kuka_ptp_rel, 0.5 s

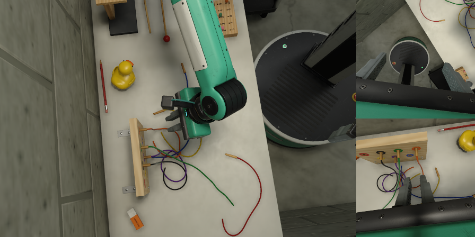R joints 99 49 -116 109 -123 77 -71, 629 -325 174, 40 -34 -85, -65 -76 0, 17. L joints 110 19 -85 100 -70 97 -97, 501 -1 424, 0 0 -100, 0 -100 0, 110. Torso joints 668. Camera 713 -233 964, -13 -11 -99, -62 79 -1

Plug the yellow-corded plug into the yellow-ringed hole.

R: PTP_REL {A1 -6.30, A2 8.39, A3 -3.63, A4 1.16, A5 -9.67, A6 -11.11, A7 -6.20}
L: PTP_REL {A1 -0.08, A2 0.16, A3 -0.01, A4 0.01, A5 -0.04, A6 -0.02, A7 -0.16}
